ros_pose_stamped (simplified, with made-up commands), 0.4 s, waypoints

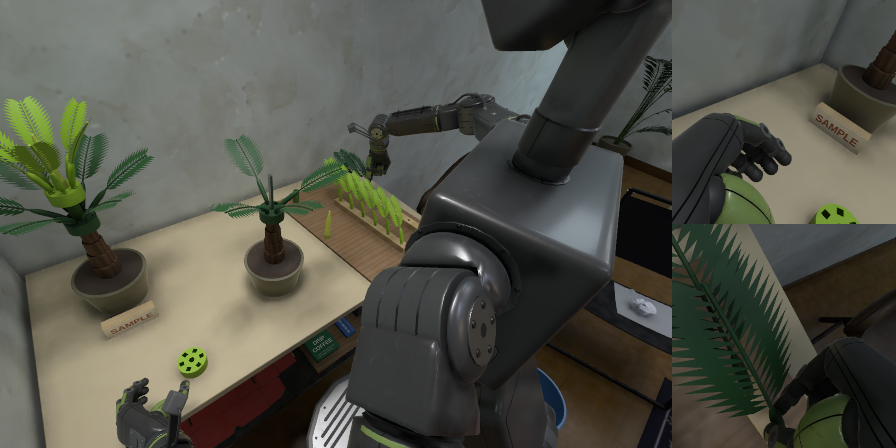R 486 -496 86, -9 38 -92, 18 -90 -39, 0, tips 15 36 124, 16 58 125, 7 44 63, -10 42 56, -22 41 51. L 393 374 87, 52 -62 -58, -77 -64 0, 58, tips 15 -11 124, 21 -83 126, 4 -83 125, -13 -84 122, -28 -85 109. Base. Camera 28 416 745, 40 -64 -66, -80 -60 9
right_pose: {position: {x: 0.4863, y: -0.4962, z: 0.0858}, orientation: {x: -0.975, y: -0.096, z: 0.027, w: 0.197}}
right_gripper: {position: 0.0001}
right_thumb: {thumb_x: 0.0149, thumb_y: 0.0363, thumb_z: 0.1240}
right_index: {index_x: 0.0158, index_y: 0.0584, index_z: 0.1251}
right_middle: {middle_x: 0.0069, middle_y: 0.0445, middle_z: 0.0632}
right_ring: {ring_x: -0.0097, ring_y: 0.0419, ring_z: 0.0563}
right_little: {little_x: -0.0216, little_y: 0.0410, little_z: 0.0514}
left_pose: {position: {x: 0.3934, y: 0.3736, z: 0.0870}, orientation: {x: 0.804, y: -0.377, z: 0.417, w: 0.193}}
left_gripper: {position: 0.0576}
left_thumb: {thumb_x: 0.0150, thumb_y: -0.0105, thumb_z: 0.1244}
left_index: {index_x: 0.0214, index_y: -0.0832, index_z: 0.1255}
left_middle: {middle_x: 0.0042, middle_y: -0.0831, middle_z: 0.1252}
left_ring: {ring_x: -0.0125, ring_y: -0.0836, ring_z: 0.1216}
left_little: {little_x: -0.0277, little_y: -0.0852, little_z: 0.1092}
base: {forward: 0.0000, left: 0.0000, turn_left: 0.000}

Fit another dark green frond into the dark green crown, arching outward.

right_pose: {position: {x: 0.4873, y: -0.4554, z: 0.1972}, orientation: {x: -0.969, y: -0.148, z: 0.036, w: 0.194}}
right_gripper: {position: 0.0004}
right_thumb: {thumb_x: 0.0162, thumb_y: 0.0467, thumb_z: 0.1208}
right_index: {index_x: 0.0177, index_y: 0.0489, index_z: 0.1217}
right_middle: {middle_x: 0.0068, middle_y: 0.0445, middle_z: 0.0632}
right_ring: {ring_x: -0.0098, ring_y: 0.0421, ring_z: 0.0560}
right_little: {little_x: -0.0212, little_y: 0.0410, little_z: 0.0514}
left_pose: {position: {x: 0.3933, y: 0.3737, z: 0.0870}, orientation: {x: 0.804, y: -0.377, z: 0.417, w: 0.193}}
left_gripper: {position: 0.0580}
left_thumb: {thumb_x: 0.0151, thumb_y: -0.0105, thumb_z: 0.1244}
left_index: {index_x: 0.0216, index_y: -0.0832, index_z: 0.1252}
left_middle: {middle_x: 0.0043, middle_y: -0.0829, middle_z: 0.1251}
left_ring: {ring_x: -0.0124, ring_y: -0.0836, ring_z: 0.1212}
base: {forward: -0.0001, left: 0.0001, turn_left: 0.000}
